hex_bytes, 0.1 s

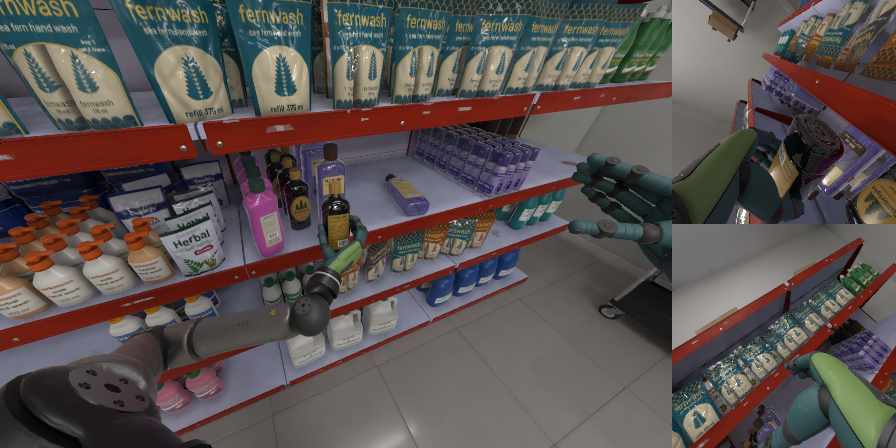R 318 143 250, -81 -8 58, 57 -35 74, 96, tips 15 -12 123, 21 106 124, 4 106 125, -13 107 122, -28 104 102. L 3 350 444, -25 -30 92, -96 -7 -28, 64, tips 15 -8 125, 22 -86 125, 4 -87 125, -12 -80 121, -27 -81 109. Camera 465, 0 61 79, 100 0 0

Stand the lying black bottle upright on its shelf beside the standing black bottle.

80080080080080080000080080080080080080080080080080080080080080080082089A81A78576B8217EA800800800800800800800800800800800800800800800
